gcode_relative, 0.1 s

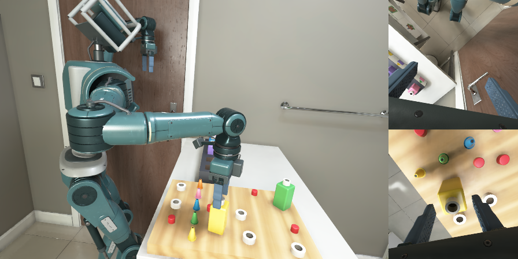R 269 -571 138, 0 0 -100, 76 65 0, 60. L 266 147 427, 0 0 -100, 0 100 0, 110. Base. Camera -46 -980 479, 45 84 -29, 89 -45 7

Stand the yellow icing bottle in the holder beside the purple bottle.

T1 G91 G1 X0.1 Y0.1 Z-10.0
